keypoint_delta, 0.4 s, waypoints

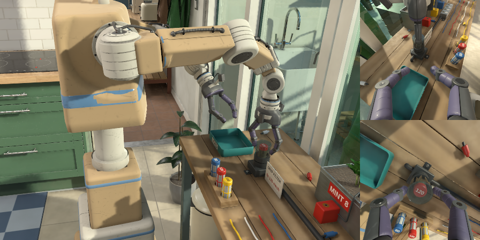R 294 570 986, 0 100 1, 67 0 -74, 52, tips 0 -34 146, 0 35 147. L 187 515 1101, 51 66 -56, -74 0 -68, 43, tips 0 30 146, 0 -30 147. Base. Camera 671, 1 44 90, 100 -2 0

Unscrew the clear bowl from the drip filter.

R501501502562500520437501477t500499500i500501499 L500500500498500497504500504t500500500i500500500 B500500500
